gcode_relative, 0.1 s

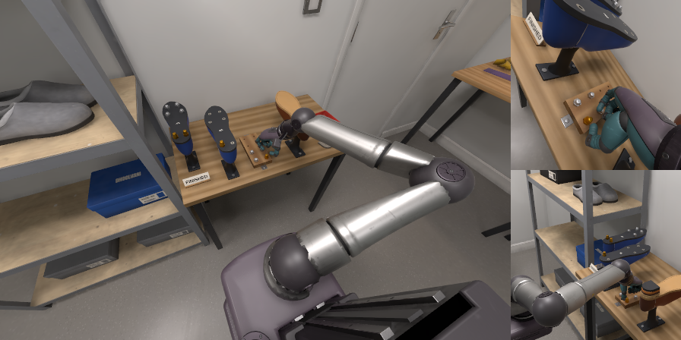R 478 -139 51, 0 0 -100, 88 47 0, 15, tips 17 26 107, 17 68 108, 7 43 74, -10 40 66, -21 39 60. Base. Camera 10 121 627, 56 -25 -79, -40 -91 0

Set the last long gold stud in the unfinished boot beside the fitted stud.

G91 G1 X-0.4 Y-0.5 Z-0.2 A0.0 B0.0 C0.0 S15.0
